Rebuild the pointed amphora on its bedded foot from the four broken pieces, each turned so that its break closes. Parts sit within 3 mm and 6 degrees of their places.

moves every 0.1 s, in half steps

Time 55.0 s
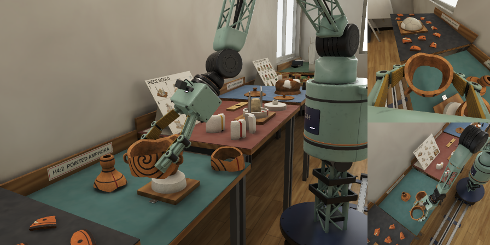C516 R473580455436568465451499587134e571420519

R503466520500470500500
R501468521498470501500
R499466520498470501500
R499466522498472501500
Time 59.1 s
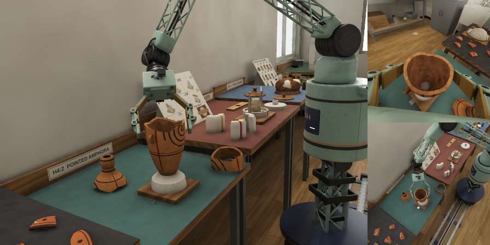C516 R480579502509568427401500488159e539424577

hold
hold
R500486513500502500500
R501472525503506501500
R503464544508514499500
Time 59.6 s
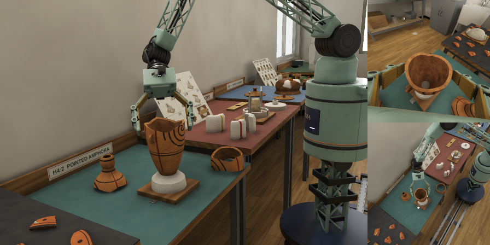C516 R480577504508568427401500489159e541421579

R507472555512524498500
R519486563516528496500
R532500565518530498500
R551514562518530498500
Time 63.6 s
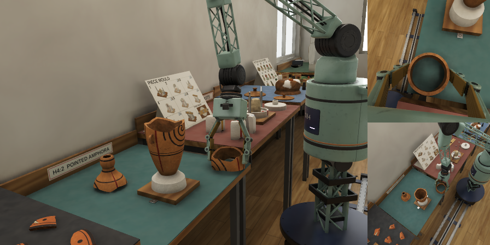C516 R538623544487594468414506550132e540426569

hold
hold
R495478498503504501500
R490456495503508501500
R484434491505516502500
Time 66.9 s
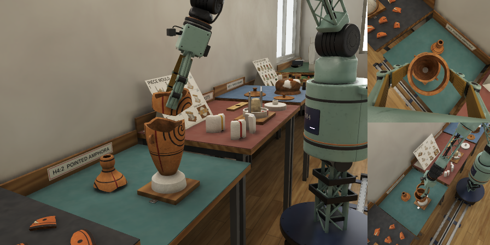C516 R485552505460592497490499600132e587386551

R455516476498494505500
R474518488
R490514495
R497506499
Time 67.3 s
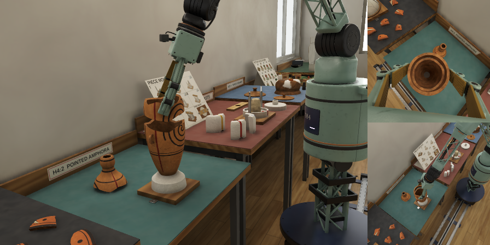C516 R480556503459591495488500599132e582391549

hold
hold
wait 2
R501510502
R499522503
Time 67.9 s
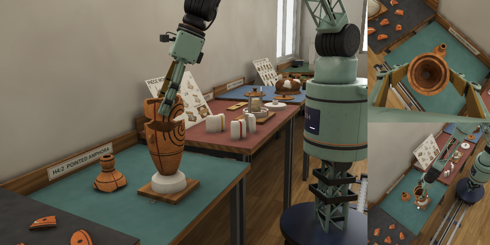C516 R480557503458591495488500599132e582391548

R498528501
R500528500
R500524500
R500518500
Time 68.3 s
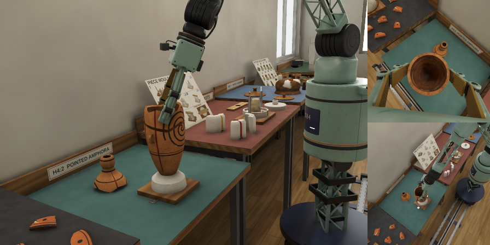C516 R480563503458591495488500599132e578395547

R501510502
R501508502
R500506500
R502506499499500498524
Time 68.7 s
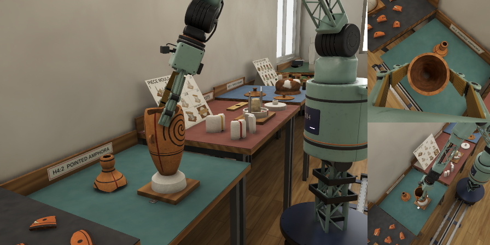C516 R480565503458591495488500599132e578396546

hold
hold
hold
hold
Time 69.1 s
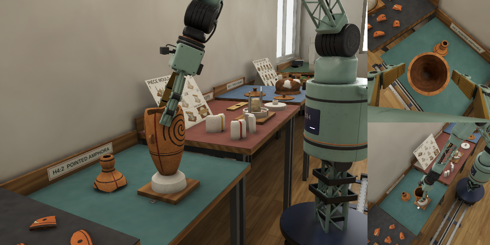C516 R480565503459591495488500599157e577396546

hold
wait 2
R489482500499504503460
R477466500497510503460
R453470505492520507460
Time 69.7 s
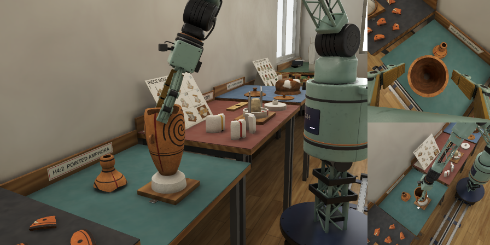C516 R478562503457590495492501600156e578395547

R428484507488530513500
R421496512488528515460
R432502517491520516460
R436508522492516518473
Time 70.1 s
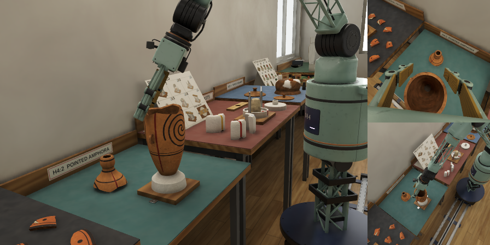C516 R463561506450586497510509599102e573399547

R438510523492514518500
R449510523495506517500
R457510522497500514500
R461510523497498514500
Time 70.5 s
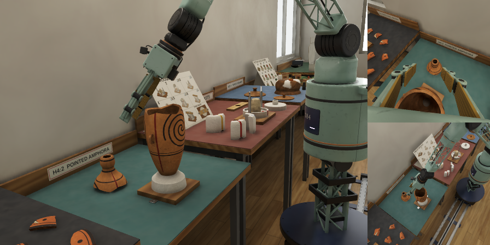C516 R453563510442581497515514598090e567403549

R462512525498496511500
R466512523500494511500
R470510524500490511500
R475510520502486510500
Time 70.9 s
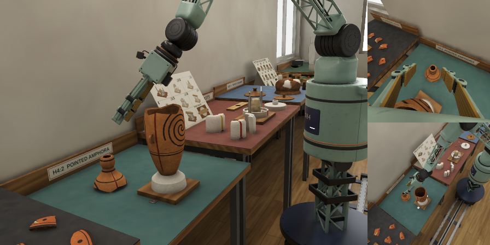C516 R444566516435576493509517598090e562406552

R479510518503484509500
R477510519503482508500
R478510521503482508500
R478510521503484508500
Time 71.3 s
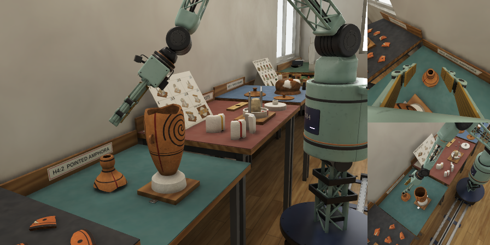C516 R440568521433573487496514599090e557409557

R482510515503480508500
R486510514503476508500
R488510515503474508500
R490510512502474506500
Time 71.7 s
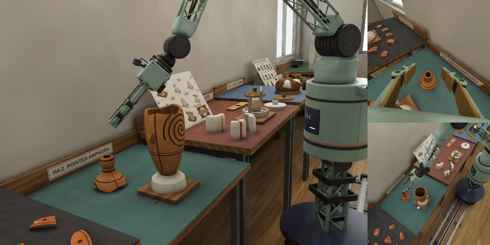C516 R436570524432570477479511597090e553411564

R490512512502474506500
R494516513502470506500
R499518513504466505500
R503520514504464505500
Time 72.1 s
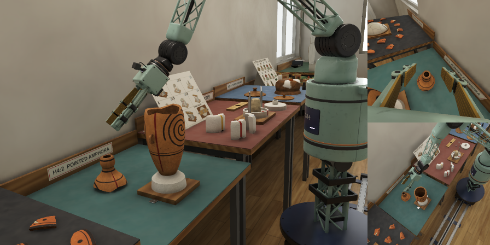C516 R435574527435568465458506591090e547414572

R505524513502462506500
R506538517501458504500
R509548518501456504500
R507550512501466504500
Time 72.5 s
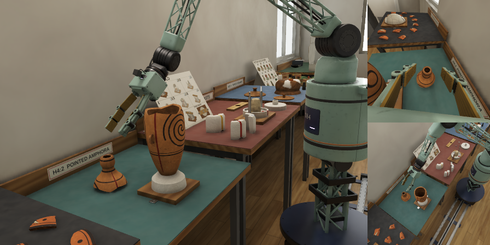C516 R436580530444567452436502577090e540422582

R500544504499480503500
R497528499
R498512501500498500500
R502500499
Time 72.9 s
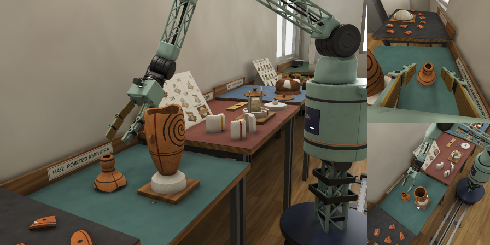C516 R436588531450566445427501568090e535428585

hold
R499502498
R493512492
R486528484
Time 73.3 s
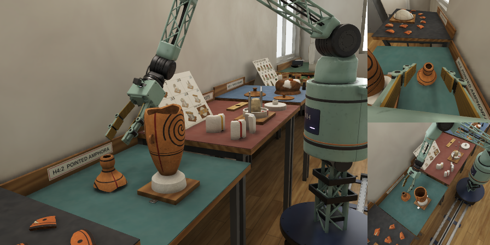C516 R436588531450567445427501568090e534429585

R478546476
R471556468498502501500
R469562467
R471560468
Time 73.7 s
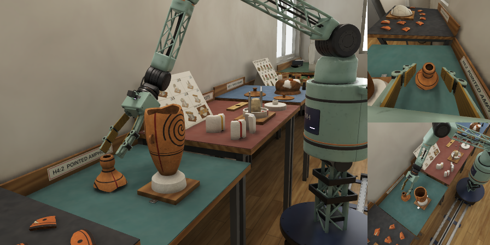C516 R430600524450567444427502568090e528440580

R476546475
R482532481501502502460
R490516491501502502460
R496506495501502502460
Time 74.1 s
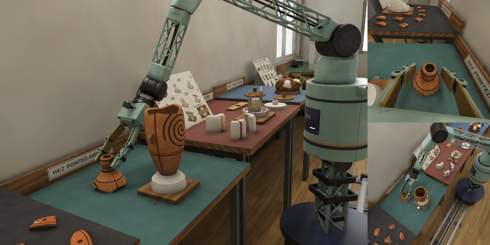C516 R426608519450567445427502568087e525448577

R497502499500500500460
R500500500500500500460
R501500502500500500460
R502500499500500500490
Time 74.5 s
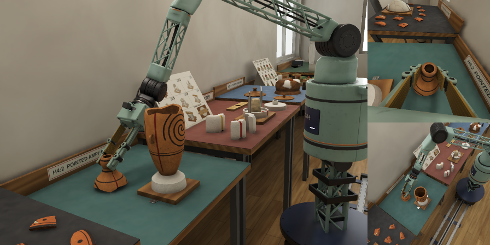C516 R426608519450567445427502568052e525449577

R498500501500500500490
R498500501500500500490
hold
hold
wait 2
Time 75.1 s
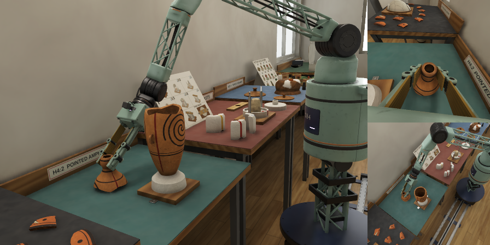C516 R426608519450567445427502569052e525449577

R502482499500502500500
R501458497500506500500
R503430497502514499500
R507414495504522499500
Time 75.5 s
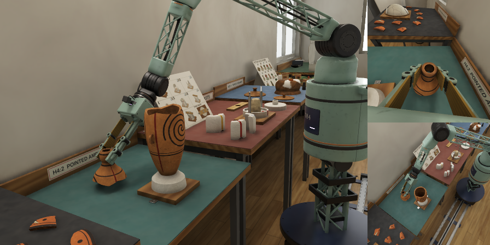C516 R426600519447566447431502572052e529441575

R509404497504528500500
R513400500504532500500
R516402498504530499500
R519406499502528499500
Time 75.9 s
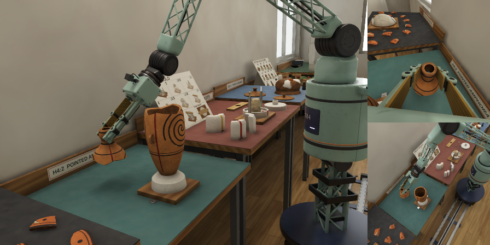C516 R429579519437567462448500586052e542422568

R520410497501528502500
R523412494499526503500
R524412491499524503500
R526412488499522503500
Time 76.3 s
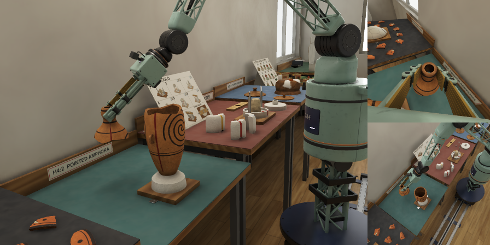C516 R433560518430566474465500594052e556407563

R528412483497522503500
R529412481496522506500
R531414480496520506500
R535418481498520505500
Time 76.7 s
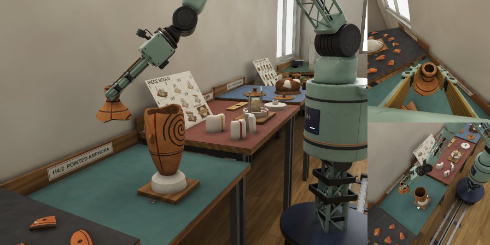C516 R440541515424563483480502598052e571396559

R541426478497522503500
R546434479497522503500
R556442477499522503500
R564450478500524500500
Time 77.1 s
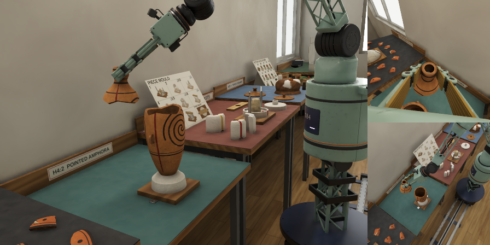C516 R450527510421561494496504600052e584387554

R578464475501524497500
R594482476502524493500
R595498475504522492500
R590510478503520490500
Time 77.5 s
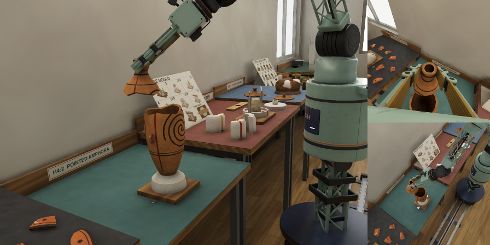C516 R468522506423563508513503599052e597382548

R575522483503516490500
R557526487502510493500
R535528491500506496500
R519526495
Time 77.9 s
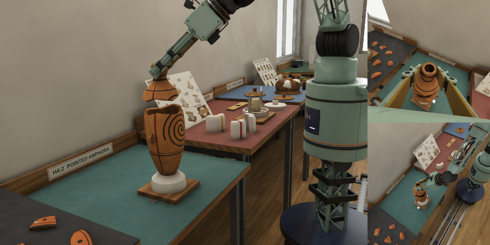C516 R481527503427566516522501598052e601383542

R508516497501502497500
R502506499
R502500499
hold
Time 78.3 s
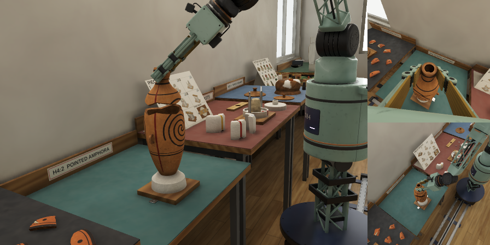C516 R482529503428567517523500597052e600384540

hold
R499508498
R497520499
R496528500500498500500
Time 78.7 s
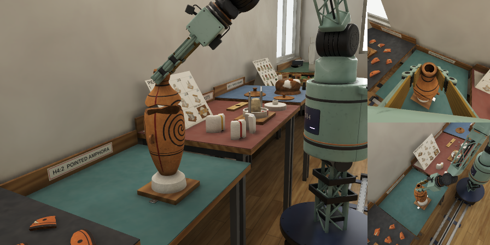C516 R482531503428567517523500597052e599385540

R498528501
R500522500
R500518500
R501512502
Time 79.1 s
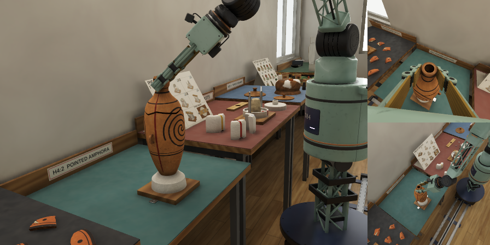C516 R481537502428567516522500598052e596387538

R501508502
R502506499
R500506500499500498538
hold
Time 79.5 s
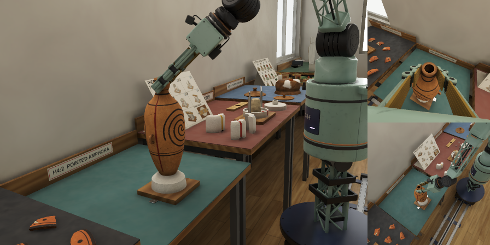C516 R481538503428567516522501597053e596388537

hold
hold
hold
hold
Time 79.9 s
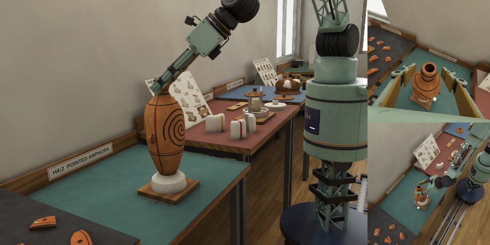C516 R481539503428568516522500598090e596388537

hold
hold
R500484500500500500540
R500466500500500500540
R502444499500500500540
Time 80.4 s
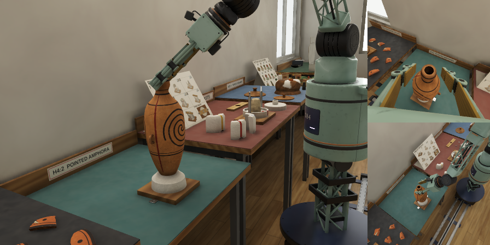C516 R481535503428567516522500598091e597386539

R500432500500500500540
R500424500500500500540
R500426500500500500540
R500440500500500500540
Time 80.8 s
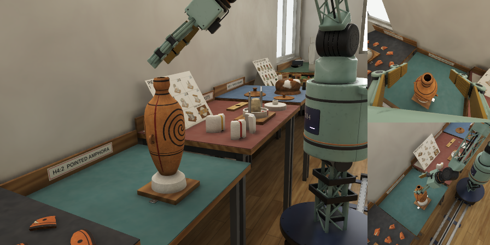C516 R481518503428568516522501598152e605379545

R500458500500502500531
R497478499
R499494498501500502500
hold
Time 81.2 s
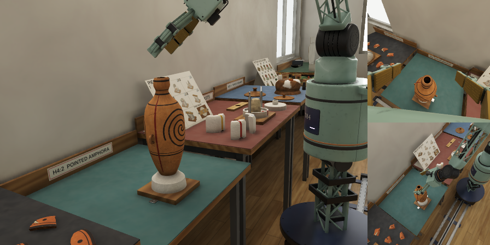C516 R481513503428568516522501597175e607377548

hold
hold
hold
hold
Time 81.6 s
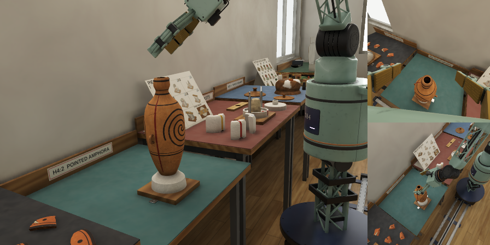C516 R481513503428567516522501598175e607377547

hold
hold
hold
hold
